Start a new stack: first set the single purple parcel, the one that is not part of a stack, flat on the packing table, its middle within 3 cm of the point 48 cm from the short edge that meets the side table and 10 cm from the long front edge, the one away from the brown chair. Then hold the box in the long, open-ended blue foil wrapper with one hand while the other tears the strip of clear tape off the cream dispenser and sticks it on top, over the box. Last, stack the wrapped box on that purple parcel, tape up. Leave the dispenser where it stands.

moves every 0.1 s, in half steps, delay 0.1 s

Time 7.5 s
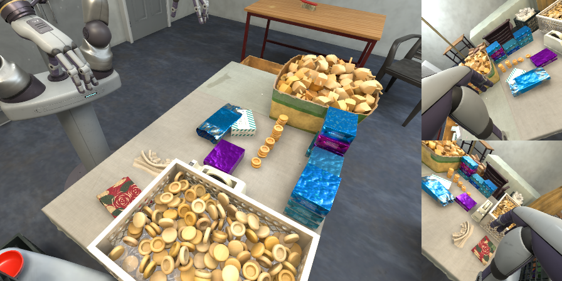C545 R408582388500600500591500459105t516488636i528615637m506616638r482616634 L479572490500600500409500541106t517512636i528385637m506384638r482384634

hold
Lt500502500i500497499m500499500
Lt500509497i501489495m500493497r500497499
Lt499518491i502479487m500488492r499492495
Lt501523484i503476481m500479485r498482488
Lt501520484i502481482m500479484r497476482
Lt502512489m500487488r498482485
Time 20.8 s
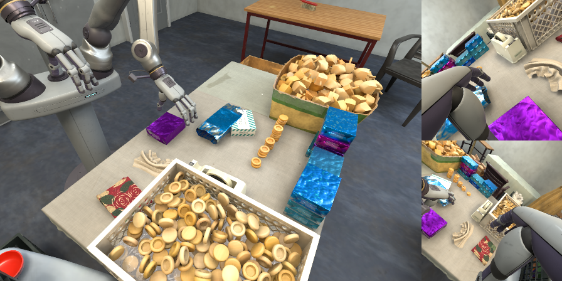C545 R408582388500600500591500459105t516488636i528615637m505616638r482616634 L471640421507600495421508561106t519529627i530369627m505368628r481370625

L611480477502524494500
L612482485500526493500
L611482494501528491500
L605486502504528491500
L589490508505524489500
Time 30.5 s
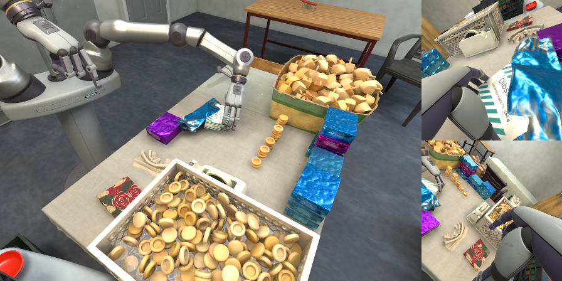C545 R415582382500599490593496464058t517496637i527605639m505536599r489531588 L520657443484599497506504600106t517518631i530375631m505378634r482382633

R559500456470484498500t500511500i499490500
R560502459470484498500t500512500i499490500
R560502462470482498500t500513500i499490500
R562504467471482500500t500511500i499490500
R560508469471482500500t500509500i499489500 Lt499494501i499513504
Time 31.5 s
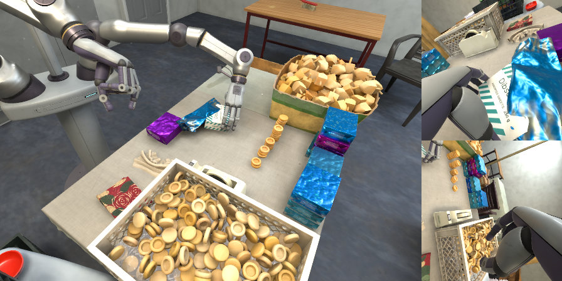C545 R448585362510580441599489502014t517526637i525576639m506536599r489531588 L520657443484599497506504600106t517518631i530375631m506378634r482382633

R555530487473480503500t500502500i500499500r500501500
R554534491474478506500t500501500r500500501
R554538496475478507500r500500501
R552542499475478507500i500501500
R548546501475478507500
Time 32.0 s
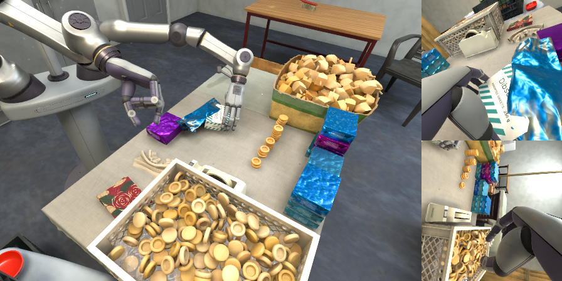C545 R463593359519565427597499524010t517528637i524574639m506536598r489531589 L520657443484599497506504600106t517518631i529375631m505378634r482382633

R547552506475478507500
R545558509477476509500
R544560511479476510500
R541564511479476510500
R536568515479476510500
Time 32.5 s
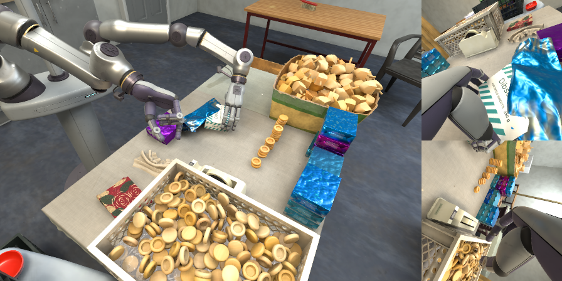C545 R476608361530550419589515543011t517528637i525574638m505536598r489531589 L520657443484599497506504600106t517518631i530375631m506378634r482382633

R532572517479476510500
R530576520479476512500
R525572520482478512500
R521562519484482509500
R513548513488486506500
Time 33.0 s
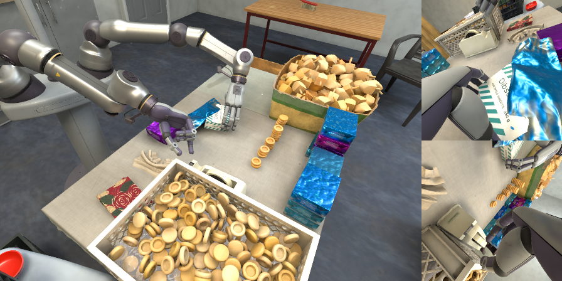C545 R484627366543539419576533556011t517528637i525574638m506536598r489531589 L520657443484599497506504600106t517518631i529375631m505378634r482382633

R509534511492490504500
R504516505496494502500 Lt499495502i500513505
R501508503
hold
hold
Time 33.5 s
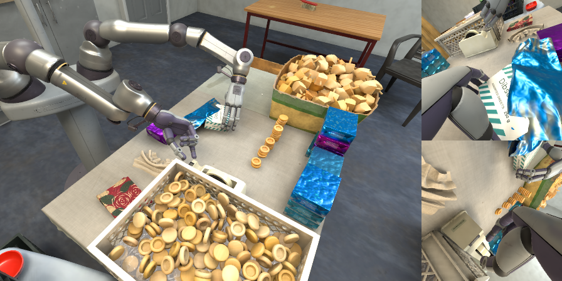C545 R486633368547536420571539559011t517528637i525574638m506536598r489531589 L520657443484599497506504600106t516519631i529375632m506379634r482382633

R505500496503502499500
R512502494504504498500
R518506491503506495500
R522506489503508495500
R522508489505508496500
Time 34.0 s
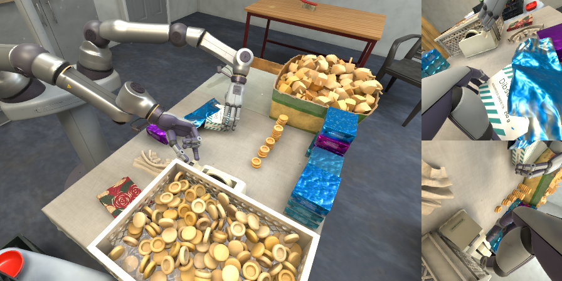C545 R488634366545537419574535557011t517528637i525574638m505536598r489531589 L520657443484599497506504600106t516519632i529375632m505379634r482382633

R517510492504506498500
R509512494
R503514499
R500512500
R500510500501500498500
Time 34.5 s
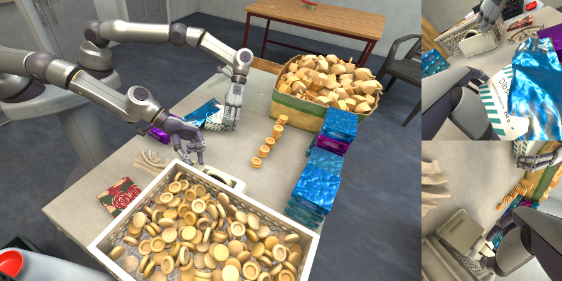C545 R491638365543539418576533556011t517528637i525574638m505536598r489531589 L520657443484599497506504600106t516519632i529375632m505378634r482382633

hold
hold
hold
R499504497
Rt500503500i500496500
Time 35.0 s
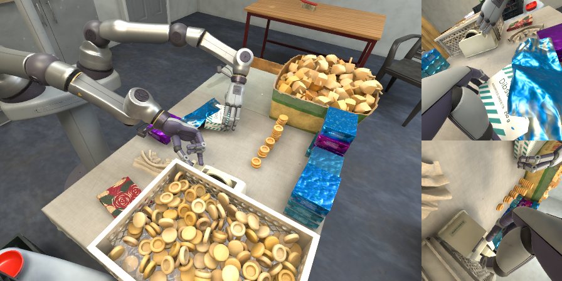C545 R491638365543539418577532556011t517528637i525574638m506536598r489531589 L520657443484599497506504600106t516519632i530375632m506378634r482382633

R499504497t500505500i500494500
R501502498t500505500i500494500
R502502497t500505500i500494500
Rt499505500i499494500
R503502499t499504500i499494500
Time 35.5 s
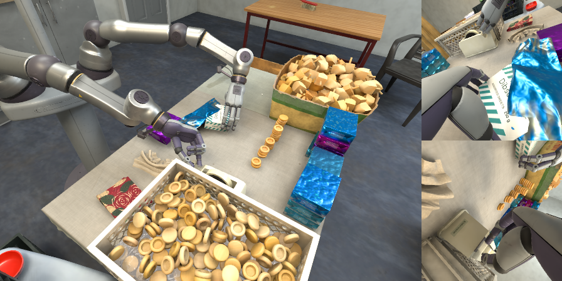C545 R491639364543539419577532556001t517534637i524567639m505536598r489531589 L520657443484599497506504600106t516519632i529375632m505378634r482382633

R503502499t500505500i500494500
R503504499t500505500i499493500
R504502498t500506500i499493500
Rt500507499i500498499
R502500497t500508499i500499499
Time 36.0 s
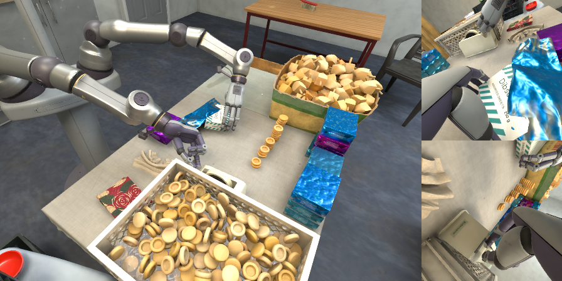C545 R492640364543539419577532556000t516537638i523559639m505537599r489531589 L520657443484599497506504600106t516519632i530375632m505378634r482382633

R503500495t500509499m500499500 Lt500495501i499514505
R502502497t500509499
Rt499506498i499493498r500500499
Rt500512495i499486495m500498496r500499496
Rt500515494i498483494m500498495r500498495
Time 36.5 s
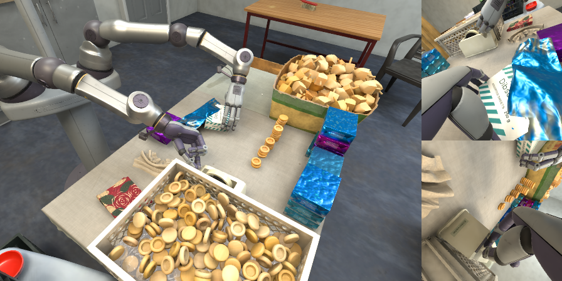C545 R492640363543539419577532556000t518542638i523557638m506537599r489531588 L520657443484599497506504600106t517519631i529375632m505379634r482382633

Rt500510496i499491496m500498495r500499495
Ri499492497m500498495r500499495
Rt500511496m500498495r500499495
Rt500510497m500498495r500499495
Rm500498495r500499495
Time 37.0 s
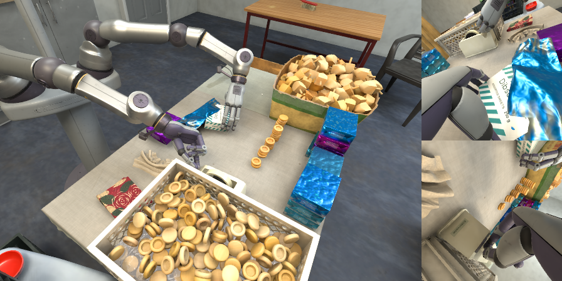C545 R492640363543539418577532556000t517543637i523555638m505536596r489529580 L520657443484599497506504600106t517519631i529375632m505379634r482382633

Rm500498495r500499495
R501494498m500498495r500499495
R501488498m500498495r500500495
R502486501
R502486501
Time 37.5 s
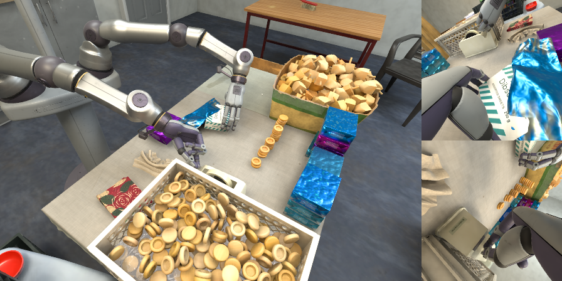C545 R492638363543538418577532556000t517543637i523555638m505535594r489528572 L520657443484599497506504600106t517519631i529375632m506379634r482382633

R500486500
R503486499500498500500m500498495r500500499
R510490500498492496500
R517490497495488489500
R521490495495486487500
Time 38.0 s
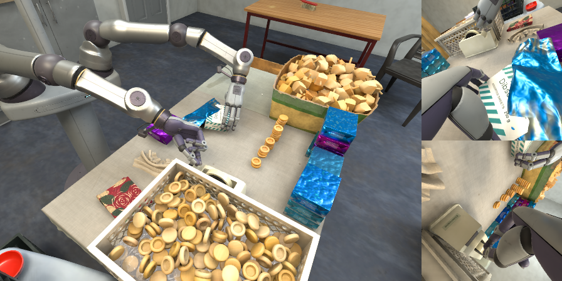C545 R494635363547536420575531558000t517543637i523555638m506535593r489528571 L520657443484599497506504600106t517519631i529375632m505379634r482382633

R518490495495484487500m500498495
R509492497496490492500
hold
hold
Rm500498495
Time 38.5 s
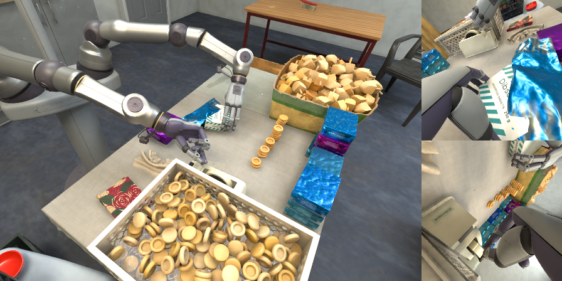C545 R497633362556530423572527564000t517543637i523555638m506534591r489528571 L520657443484599497506504600106t517519631i529375632m505379634r482382633

hold
R502500501499498497500
R508494498496492492500
R512486496492488487500m500499495
R511482495491486484500
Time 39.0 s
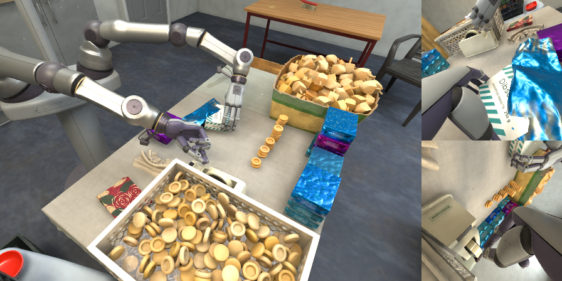C545 R499632362560526425571526566000t517543637i523555638m506533590r489528571 L520657443484599497506504600106t517519631i529375632m505379634r482382633

R511482495492486483500
R509480494491486482500m500499495
R507480497488486482500
R505478496488488482500
R502478497490490483500i499492497m500499495
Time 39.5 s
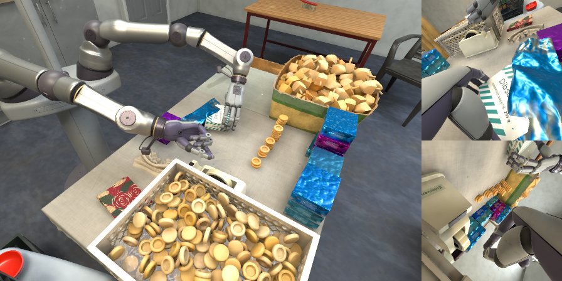C545 R502625362573509432565522573000t517543637i523555638m505533587r489528571 L520657443484599497506504600106t517519631i529375632m506379634r482382633

R498478496490490483500
R498480496490490483500
R498486499494494488500t500510497i499491496m500499495
R500496500t500509497i499492497m500499495
Rm500499495
